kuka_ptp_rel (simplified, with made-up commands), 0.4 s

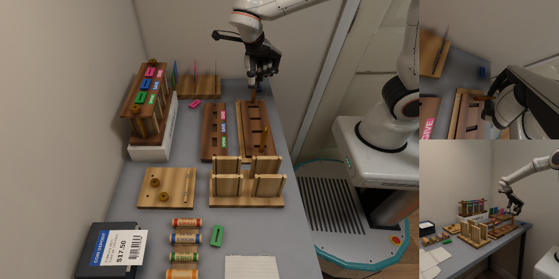R joints 5 14 97 -55 106 77, 518 -112 103, -10 25 -96, -43 -88 -18, 2, tips 25 50 154, 26 81 157, 9 64 89, -15 61 79, -31 59 72. Torso joints 377. Base. Camera 610 645 620, 9 -67 -73, -100 -9 -3

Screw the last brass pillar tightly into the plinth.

PTP_REL {A1 6.43, A2 5.11, A3 -7.08, A4 9.85, A5 13.73, A6 28.44}
GRIP(0.0)
